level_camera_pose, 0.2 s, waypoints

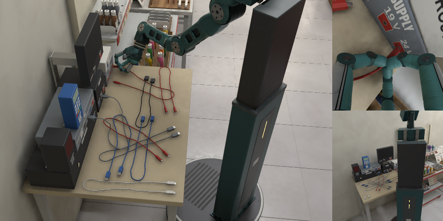R -226 1197 1577, -69 72 6, -27 -34 90, 0, tips 0 -9 137, 5 3 134, -8 4 139. Base. Camera 1220, 1 69 72, 100 -1 0
R444799644431572506473466590000t500500500i500500500m500500500 B500500500

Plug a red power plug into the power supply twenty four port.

R443798644426567506474464590015t500520482i482490481m527484471
